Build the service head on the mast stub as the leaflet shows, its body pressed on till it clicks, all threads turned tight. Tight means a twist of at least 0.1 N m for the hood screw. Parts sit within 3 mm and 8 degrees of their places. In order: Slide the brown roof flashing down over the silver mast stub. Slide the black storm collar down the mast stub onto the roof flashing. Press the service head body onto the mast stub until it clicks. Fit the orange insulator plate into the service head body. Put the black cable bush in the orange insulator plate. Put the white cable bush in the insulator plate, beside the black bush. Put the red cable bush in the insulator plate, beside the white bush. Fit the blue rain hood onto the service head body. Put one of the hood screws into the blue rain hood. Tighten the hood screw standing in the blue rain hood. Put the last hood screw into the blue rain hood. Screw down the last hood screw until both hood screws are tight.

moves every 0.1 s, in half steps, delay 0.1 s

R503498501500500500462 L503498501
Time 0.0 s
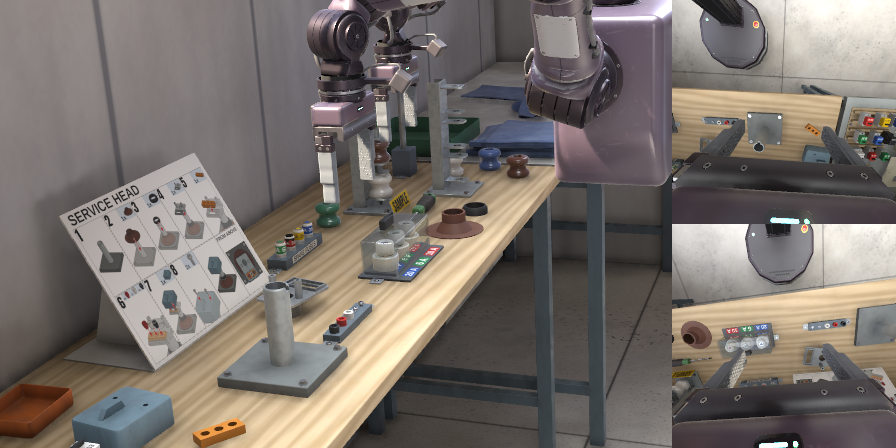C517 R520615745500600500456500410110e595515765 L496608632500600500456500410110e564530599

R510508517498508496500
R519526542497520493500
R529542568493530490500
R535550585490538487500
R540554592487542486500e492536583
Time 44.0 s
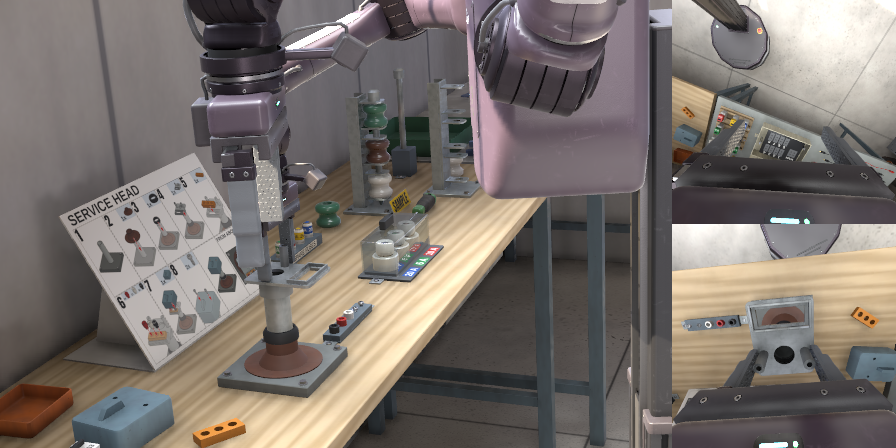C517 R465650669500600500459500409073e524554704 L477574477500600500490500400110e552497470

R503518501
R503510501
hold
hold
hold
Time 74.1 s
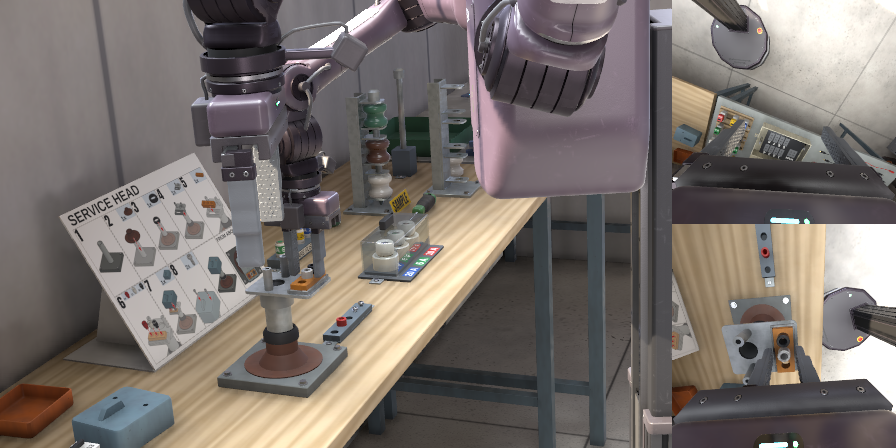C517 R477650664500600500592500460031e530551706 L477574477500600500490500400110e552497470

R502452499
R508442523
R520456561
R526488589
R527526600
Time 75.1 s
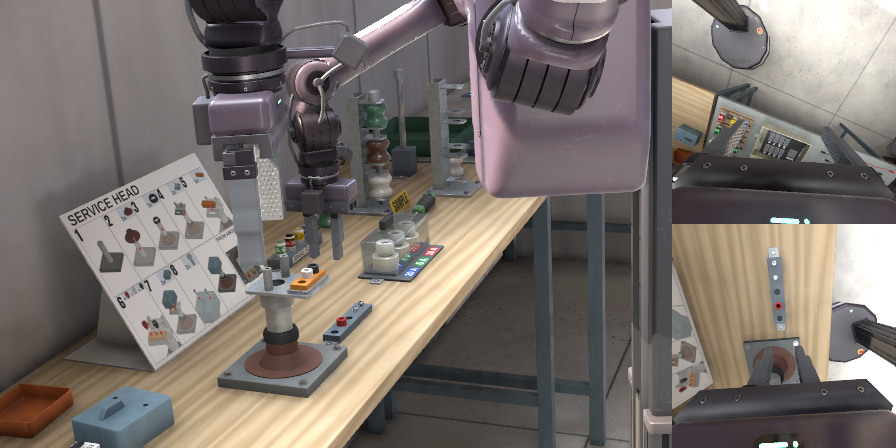C517 R485656694500600500592500460031e548551711 L477574478500600500490500400110e552497470

R516588552
R514582535
R507566515
R504544503500502500500
R502518499
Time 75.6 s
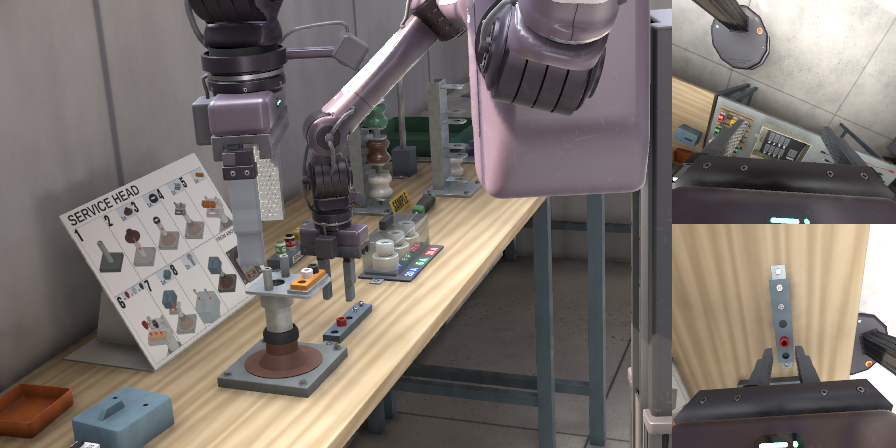C517 R488679706500600500592500460031e541556710 L477574478500600500490500400110e552497470

hold
hold
hold
R502514499
R502530499
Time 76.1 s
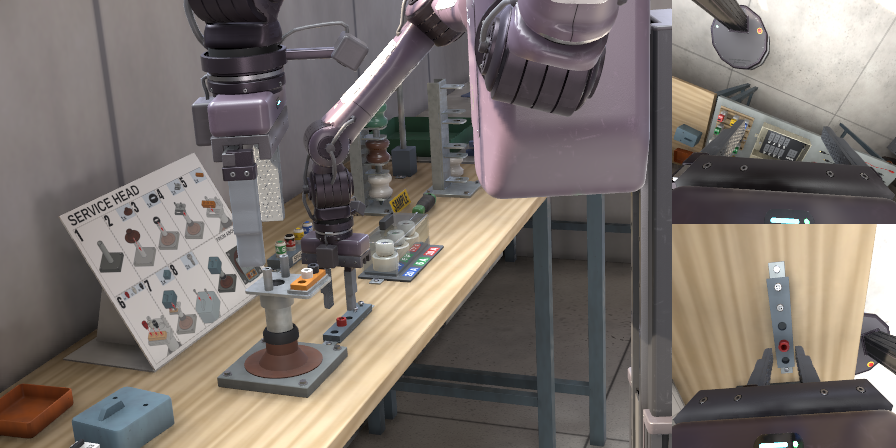C517 R488682706500600500591500459031e539558709 L477574478500600500490500400110e552497470

R502532499500498500500
R501524497
R503512496
R502502499
hold
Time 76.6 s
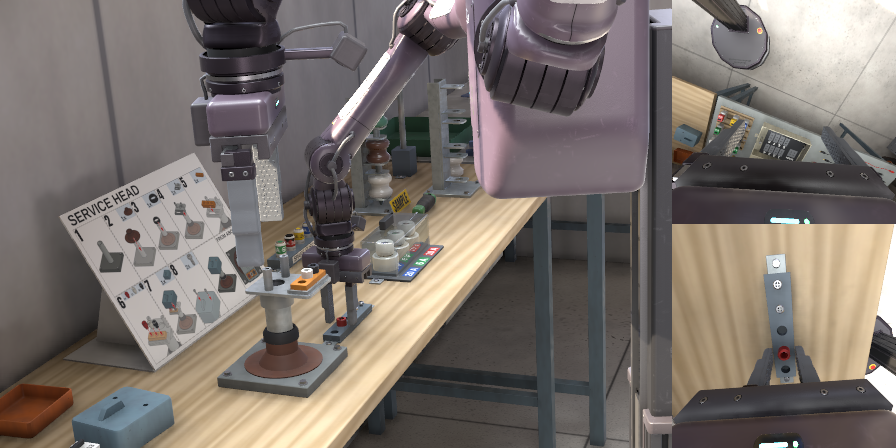C517 R488688705500600500592500460031e536561708 L477574478500600500490500400110e552497470

hold
R502498499500500500468
hold
hold
hold
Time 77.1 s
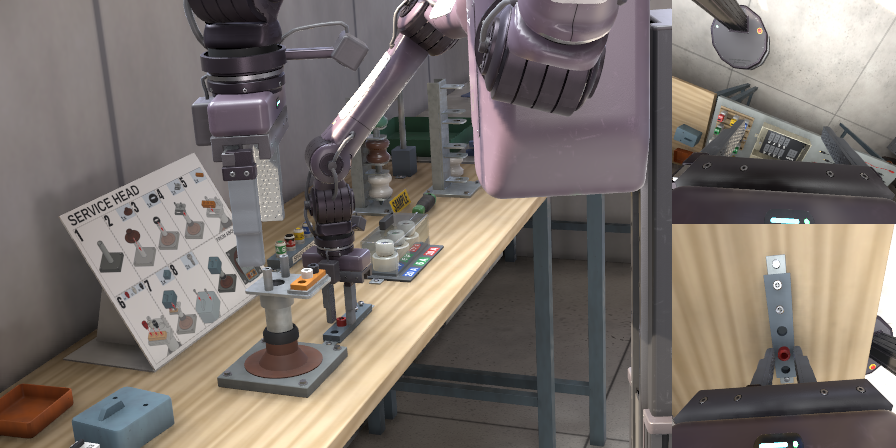C517 R488688706500600500592500460019e536561708 L477574478500600500490500400110e552497470

hold
hold
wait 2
R502468499
R501434497
R500410491
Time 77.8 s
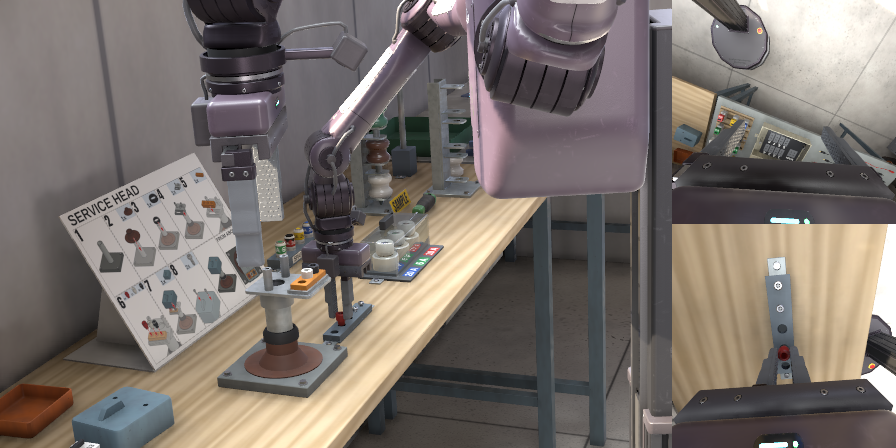C517 R488683706500600500592500460017e537559708 L477574478500600500490500400110e552497470

R499398483
R493396466
R486398447
R483404435
R480408430
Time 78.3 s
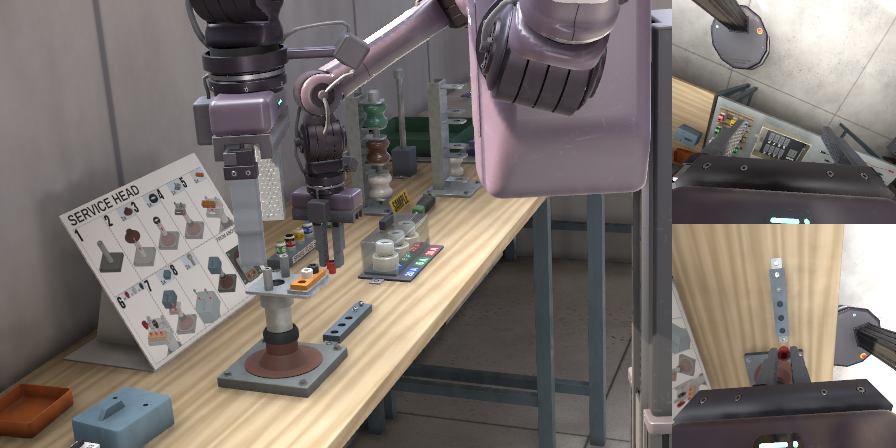C517 R485654695499600500592501460017e549551711 L477574478500600500490500400110e552497470

R481412427e475482498
R481420421e462480494 Le496498497
R477442407e445484490
R474464397e425490482
R474492397e415494473
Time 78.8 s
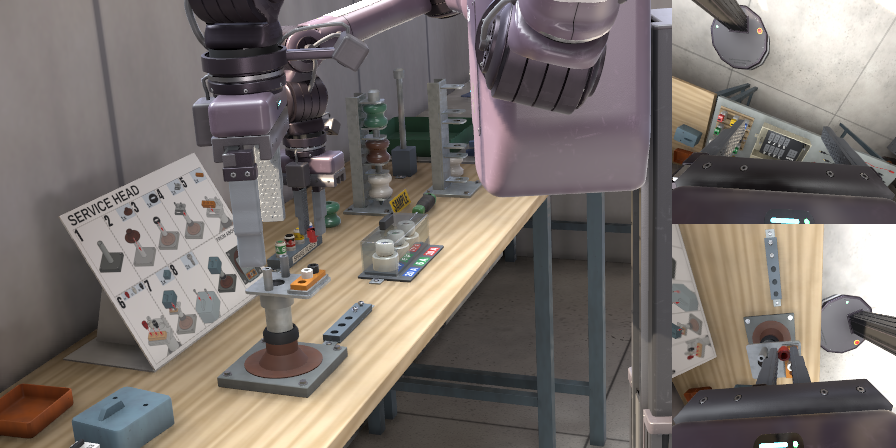C517 R478636671500600500592500460017e538547709 L477574478500600500490500400110e552497470

R477514409500500500500
R488536446
R498546481
R503532501
hold
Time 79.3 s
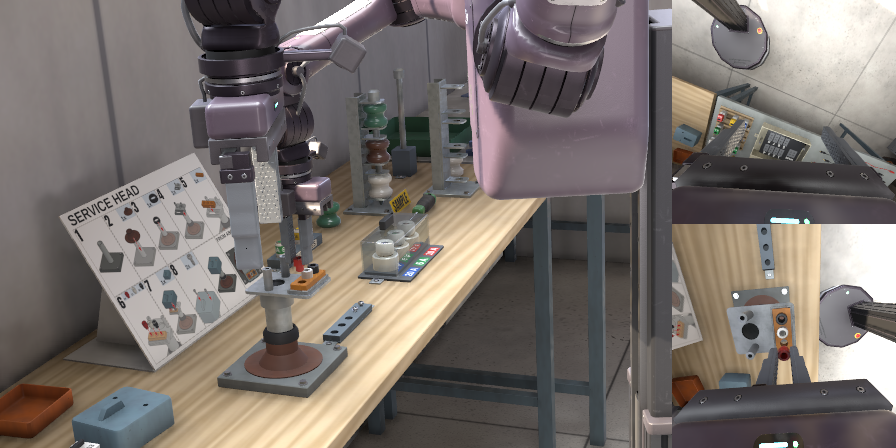C517 R475644658500600500592500460017e526549705 L477574477500600500490500400110e552497470

hold
R502498499
R502500499
R502506499
R502512499
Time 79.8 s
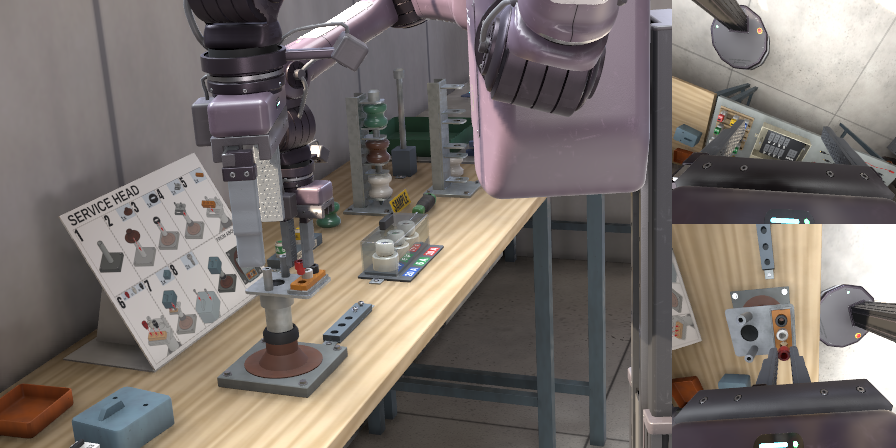C517 R475644658500600500592500460017e526549705 L477574477500600500490500400110e552497470

R503514501
R503514501
R502512499
R502514499
R503516501
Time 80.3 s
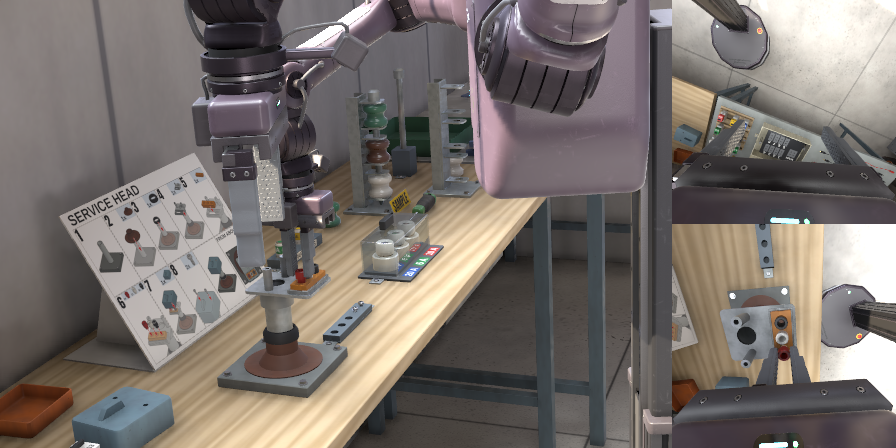C517 R475648658500600500592500460017e525550704 L477574477500600500490500400110e552497470

R503520501
R503524501
R503524501
hold
hold
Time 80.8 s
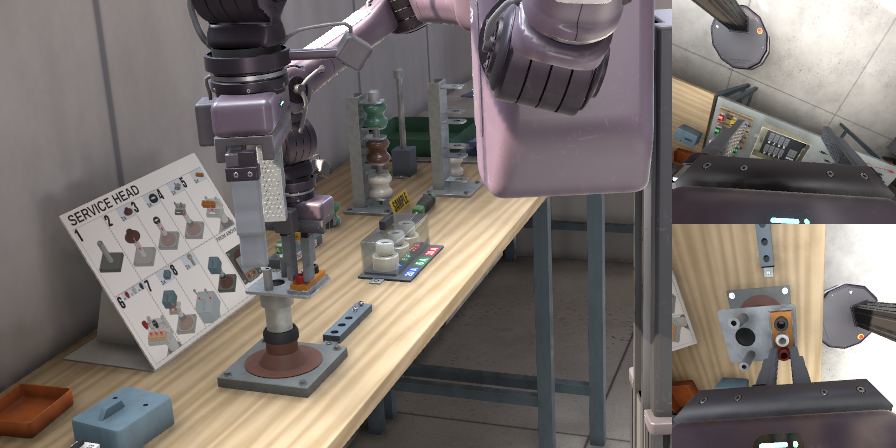C517 R475649658499600500592501460017e524551704 L478574477500600500490500400110e552497470

R503518501
R503510501
R503506501
R503502501
R503500501
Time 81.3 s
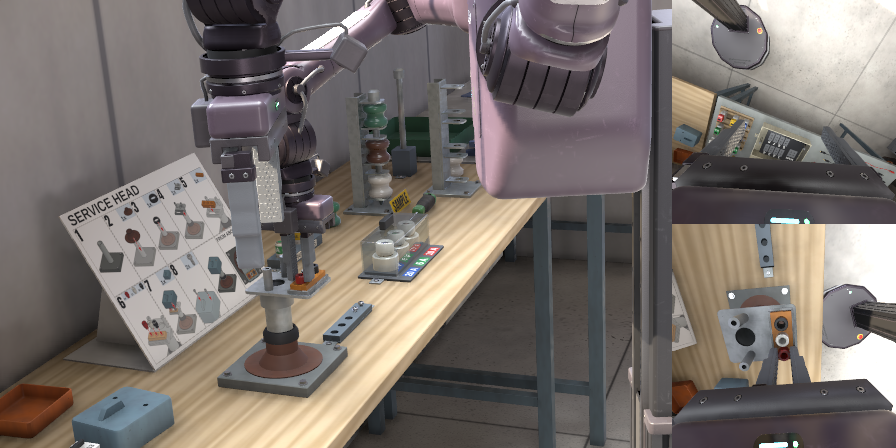C517 R475649658500600500592500460017e524551704 L477574477500600500490500400110e551497470

hold
hold
R503500501500500500513
hold
hold
hold
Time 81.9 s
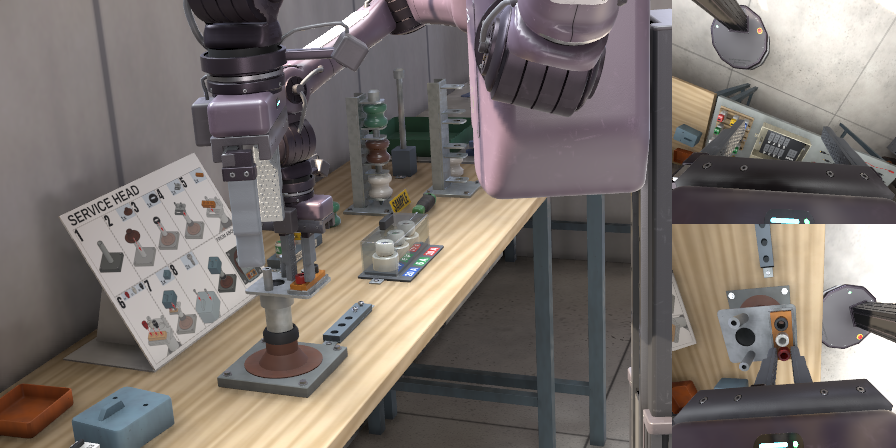C517 R475650658500600500592500460026e524551704 L477574477500600500490500400110e552497470

hold
hold
R503488501
R503466501
R502452499
R502450499
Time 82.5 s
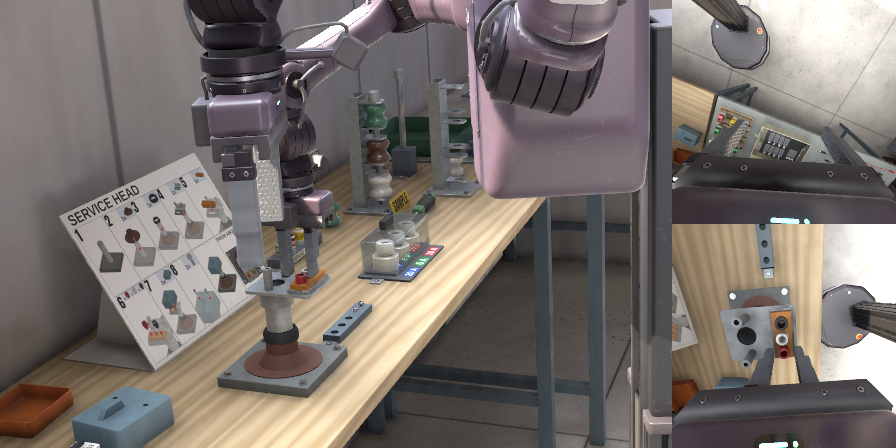C517 R475645658500600500592500460030e526549705 L477574477500600500490500400110e552497470

R502462499e501482502
R503482501
R503496501
hold
hold
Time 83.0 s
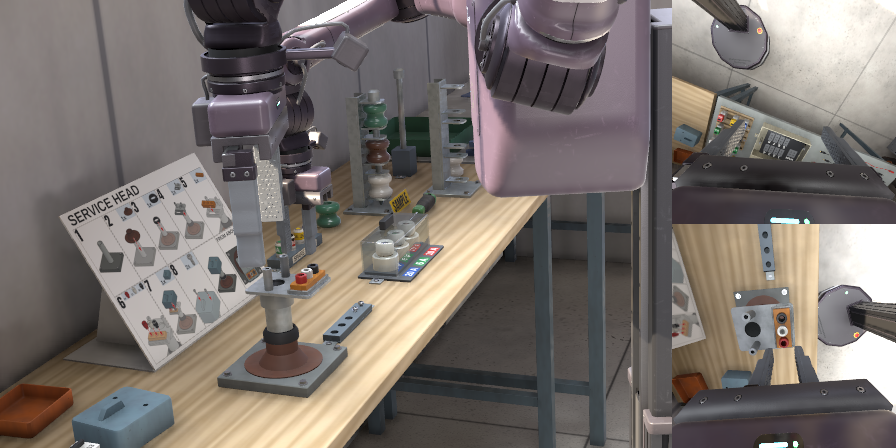C517 R475638658500600500592500460030e526547705 L477574477500600500490500400110e552497470

hold
hold
hold
R503500501
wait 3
B501502504
B504507517
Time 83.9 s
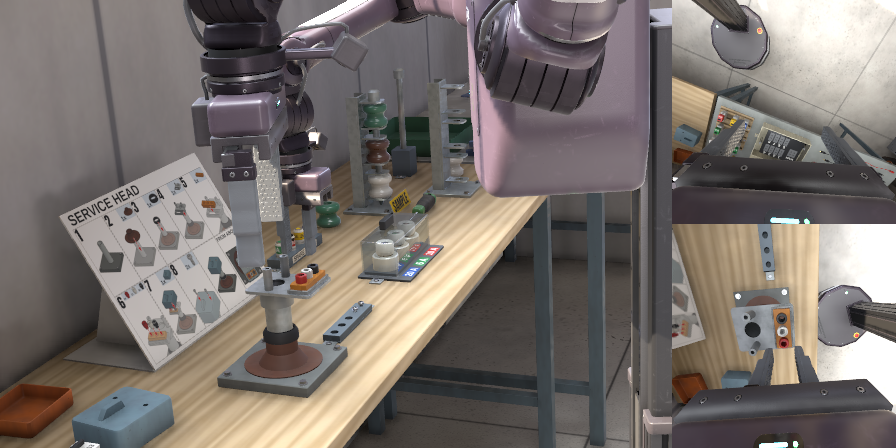C517 R475639658500600500592500460030e526547705 L477574477500600500491500400110e552497470

B507514535
B510520551
B512524560
B513525563
B511524558
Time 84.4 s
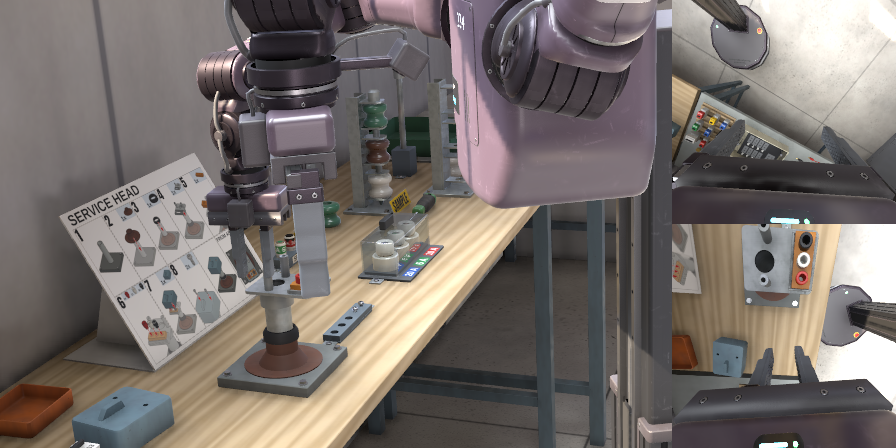C517 R457639632500600500597500476030e504547689 L490574454501600500507500400110e563496460

R507498506 B509520548
B506513534
B503506516
hold
hold
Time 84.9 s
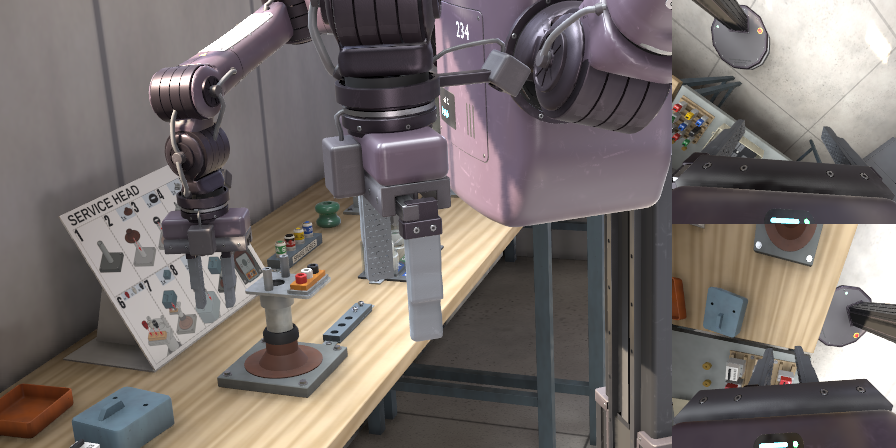C517 R448638609500600501599500489030e483547670 L504574437500600500520500402110e578497452

hold
hold
hold
hold
hold
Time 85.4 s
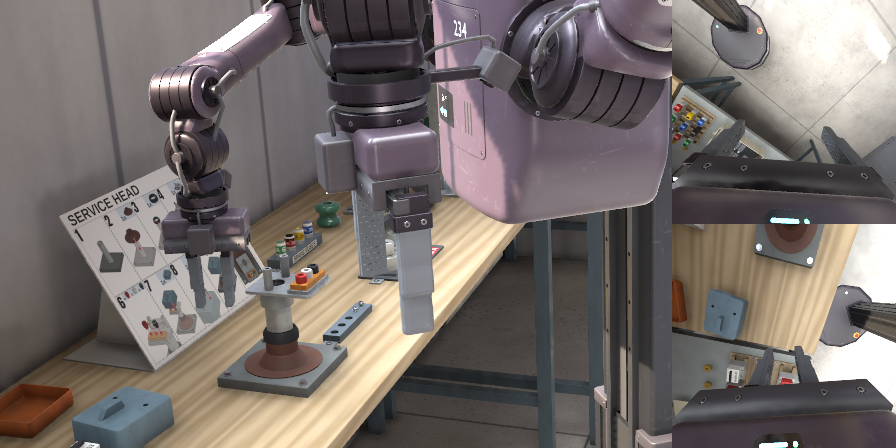C517 R447639609500600500599500489030e483547670 L503574437500600500520500402110e577496452

hold
hold
R474520510500508500500
R443542515500516500500
R421558519500522500500
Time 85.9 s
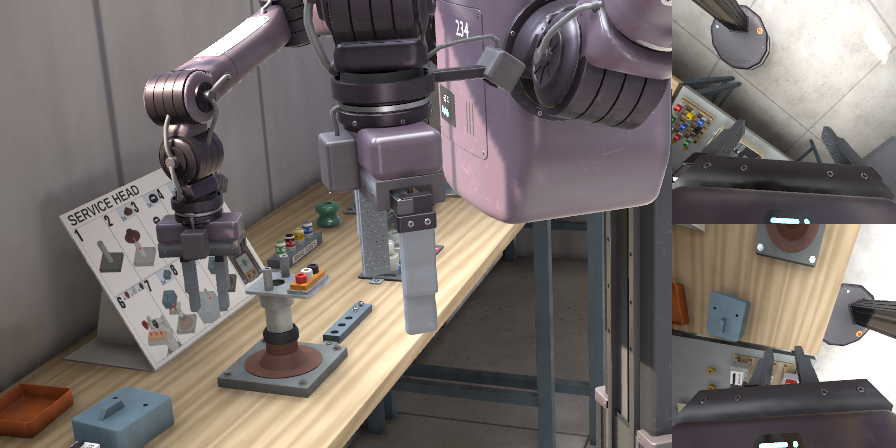C517 R443642611500600500599500484030e482548669 L503574437500600500520500402110e577497452

R406566522500526500500
R403570523498528501500
R404570525499528503500
R406570526501528502500e455538426
R412566523501526502500e459538417
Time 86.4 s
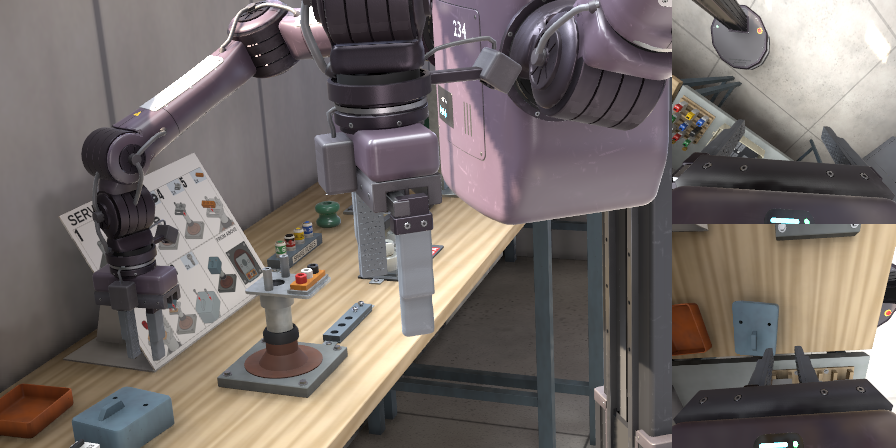C517 R417661617501600500592499460030e472556657 L503574437500600500520500402110e577497452

R431556517499520503500
R454544510499516503500
R480524505
R496506502501502502500
hold
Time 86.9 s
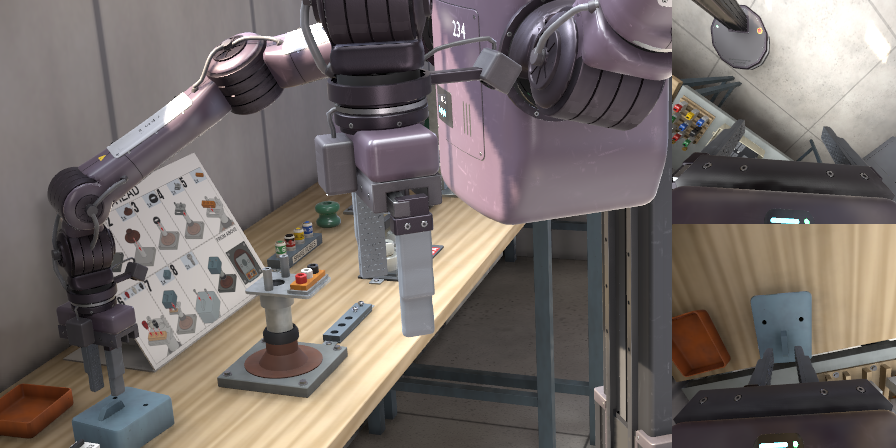C517 R403673620500600500585500447030e465565640 L503574437500600500520500402110e577497452

hold
R504518503
R504536503
R505536502
R505526502500502500500
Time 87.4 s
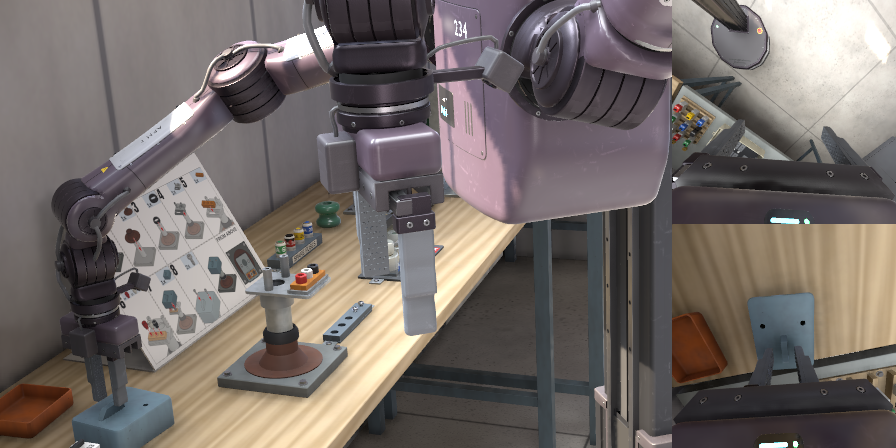C517 R404679621500600500585500447030e465569637 L503574437500600500520500402110e577497452

R504514503
hold
hold
hold
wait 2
R504498498500500500470
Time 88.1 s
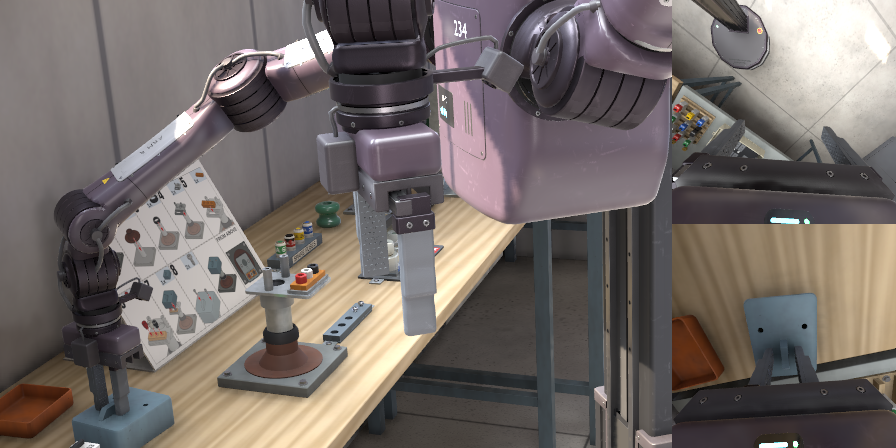C517 R404681621500600500585500447030e465570636 L503574437500600500520500402110e577497452

hold
R503498501
hold
hold
hold
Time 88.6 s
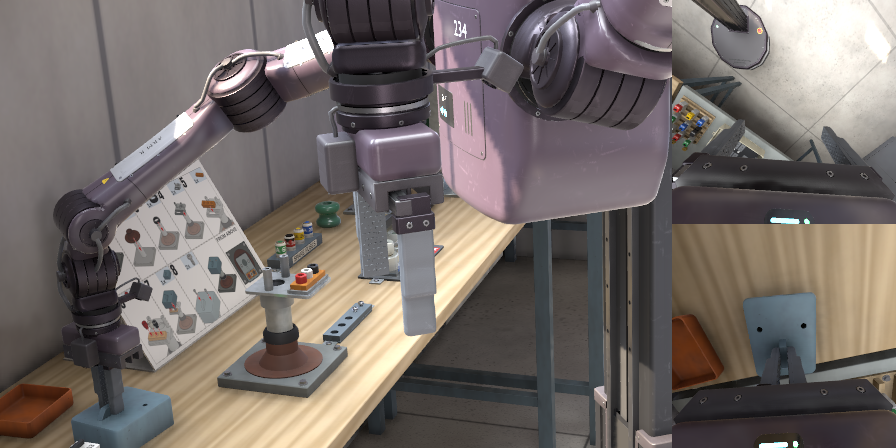C517 R404681621500600500585500447009e465570636 L503574437500600500520500402110e577497452

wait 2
R504468500
R503434501
R502406504
R505390502
R504382500e506438532
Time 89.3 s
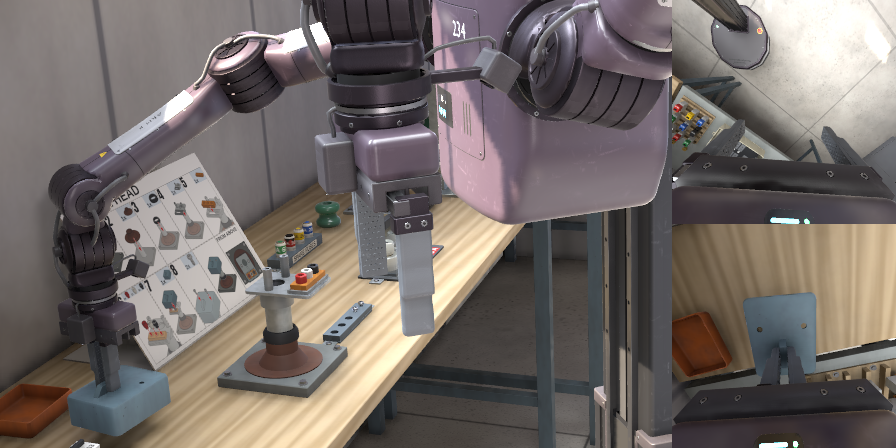C517 R403669621500600500585500447009e465563643 L503574437500600500520500402110e577497452

R502382499e506440522
R503384501500500500500e506436517
R502388499e503428507
R503402501e502438499
R503422501e503450496
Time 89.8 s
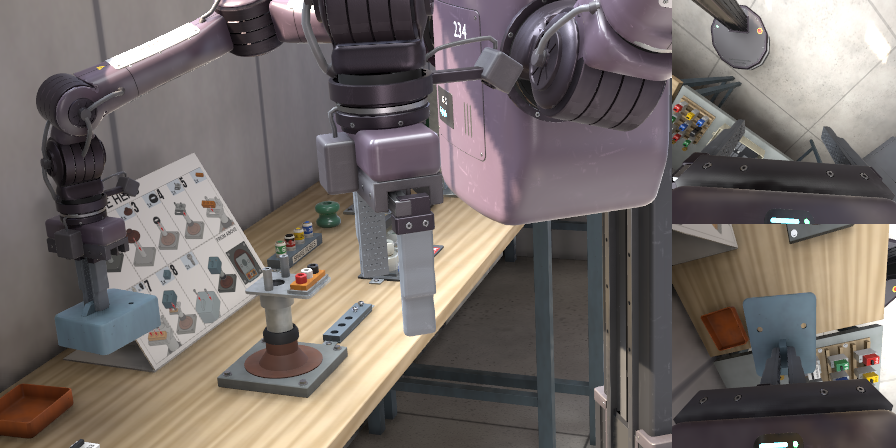C517 R404635620500600500585500447009e468541651 L503574437500600500520500402110e577496452

R505458502
R503484501
hold
hold
B500500499
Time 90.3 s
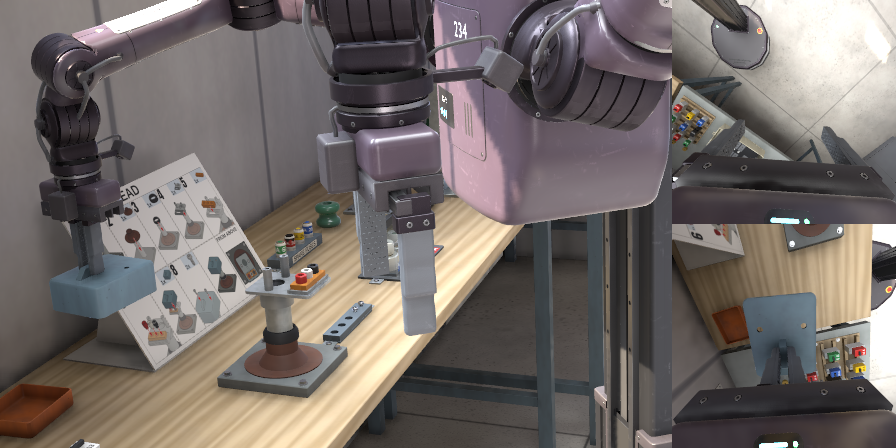C517 R404627621500600500585500447009e469538652 L503574437500600500520500402110e577497452

B500500490
B500500474
B501500457
B501499446
B501499439
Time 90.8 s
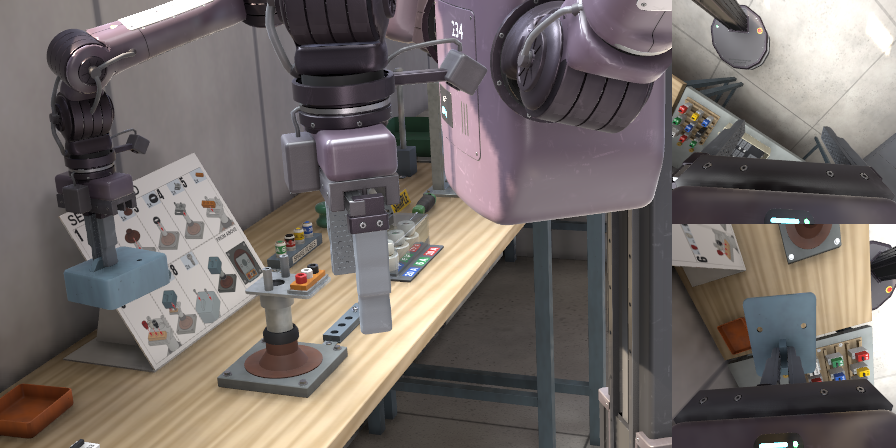C517 R410627635500600500579500439009e480538662 L491574443500600500511500401110e564497451

B501499439
B501499444
B501499456
B501500473
B500500490
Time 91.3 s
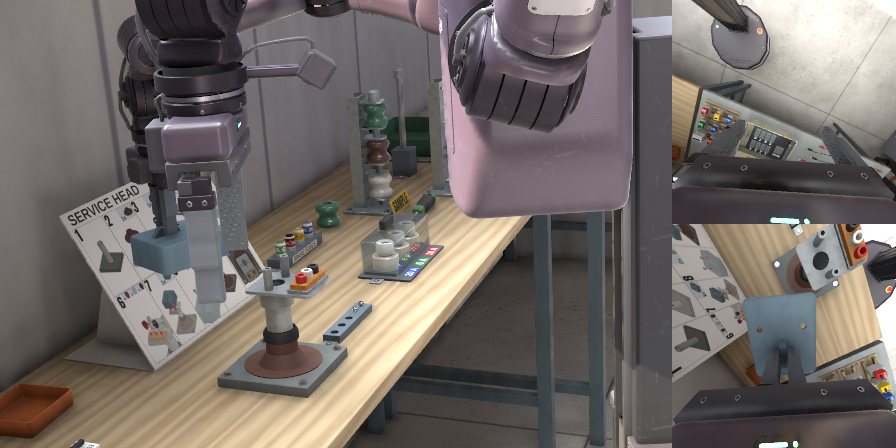C517 R427627666500600500565500424009e499538676 L468574461501600500491500400110e543497453

hold
hold
hold
hold
hold
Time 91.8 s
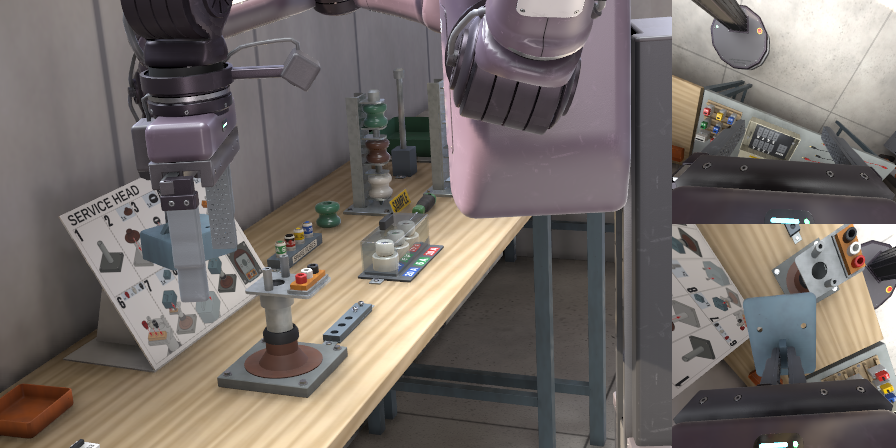C517 R428627665500600500565500424009e499538676 L468574461500600500490500400110e543497453

R513496494500476500500
R522494485500450500500
R529492482500432500500
R534492478500422500500
R536492477500416500500
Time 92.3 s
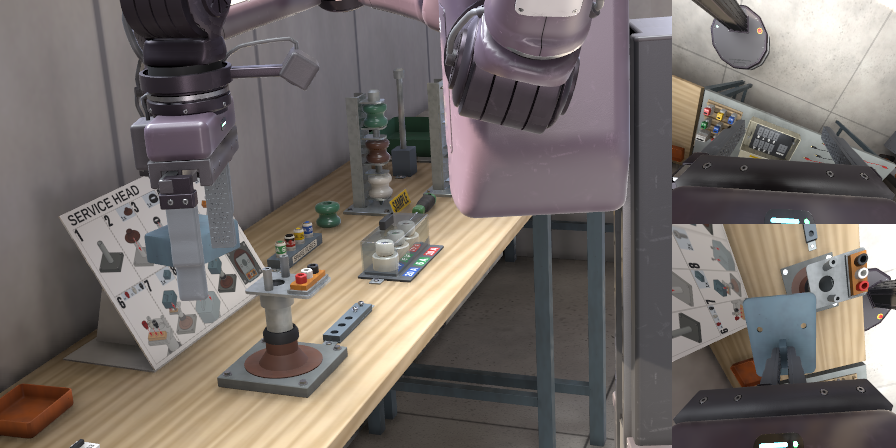C517 R432627663500600500586500449009e502537678 L467574461500600500490500401110e543497453

R537492476500414500500e514482507
R536492477500414500500e513480505
R536494477499414498500e511484504
R536494477499414498500
R537494476500414500500
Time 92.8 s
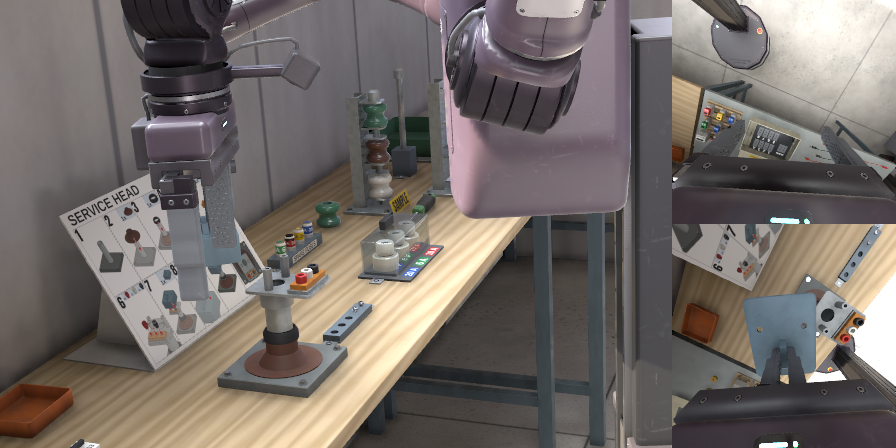C517 R442625656500600500593500536009e508532681 L467574461500600500490500401110e543497453

R536496477500416500500
R533496480500422500500
R528496485500436500500e507488501
R521498488500452500500
R512498492500474500500
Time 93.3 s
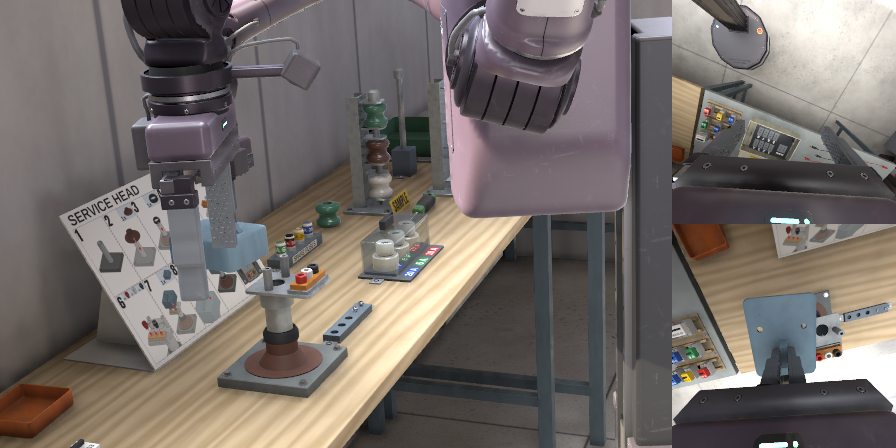C517 R449625651501600500551500586009e511530683 L468574461500600500490500401110e543497453

hold
hold
R529500520501500502500
R560502538
R575504547
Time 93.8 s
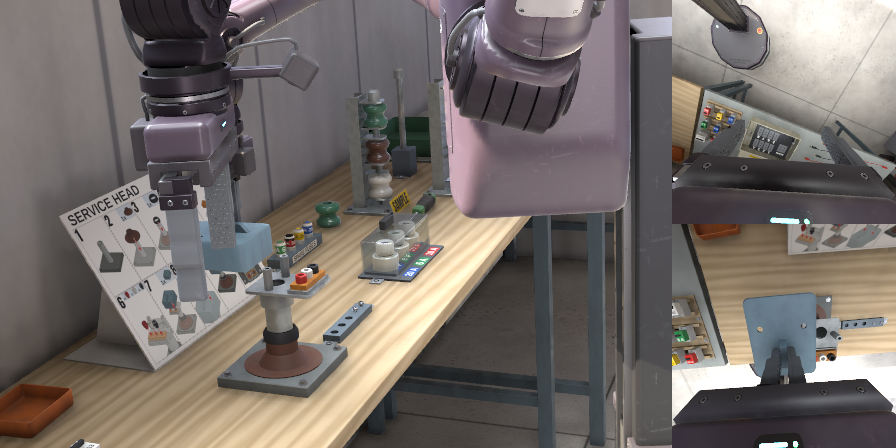C517 R454625653500600500541499591009e518532687 L467574461501600500490500401110e543497453

R576508550
R572518546
R562530539
R537542523500500500500
R514550507e501526502
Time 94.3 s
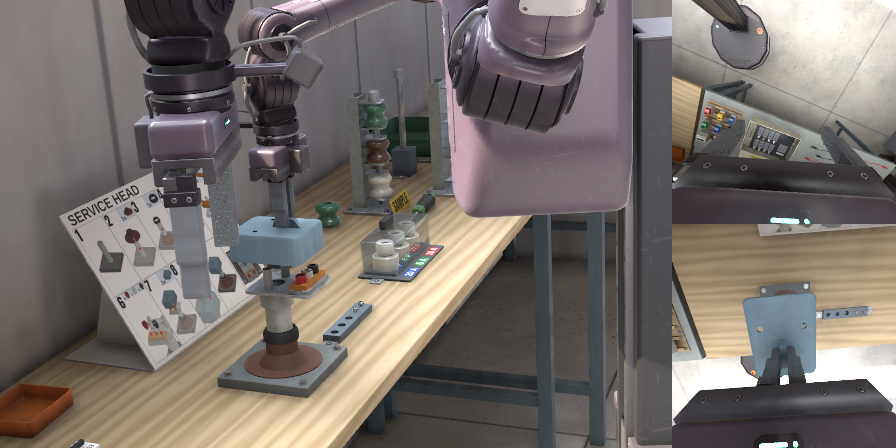C517 R472630664500600500541500591009e535539693 L468574461500600500490500401110e542497453

R503540496505500502500
R505522491508500503500
R505510491508500503500
R506510493508500503500
R503510496
